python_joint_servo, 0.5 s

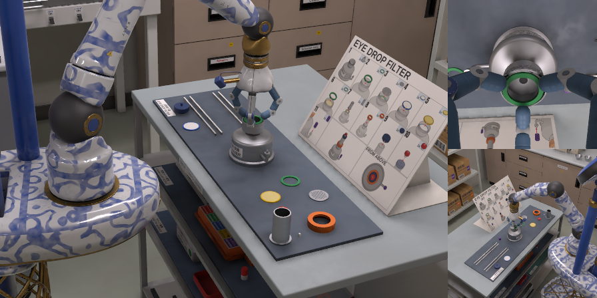R joints -40 28 -18 101 11 53 -53, 480 198 111, 0 0 -100, 35 94 0, 40, tips 0 -28 133, 24 15 132, -24 15 133. Torso joints 487. Base. Camera 103 -1398 949, 16 86 -49, 98 -17 2
arm.servo_j([-0.690, 0.488, -0.321, 1.759, 0.183, 0.920, -0.923])
arm.gripper.move(0.040)
arm.move_thumb(0.000, -0.028, 0.133)
arm.move_index(0.024, 0.015, 0.132)
arm.move_middle(-0.024, 0.015, 0.133)
torso.move(0.487)
base.move(0.000, 0.000, 0.000)

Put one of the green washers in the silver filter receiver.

arm.gripper.move(0.045)
arm.move_thumb(0.000, -0.031, 0.133)
arm.move_index(0.026, 0.016, 0.133)
arm.move_middle(-0.026, 0.016, 0.133)
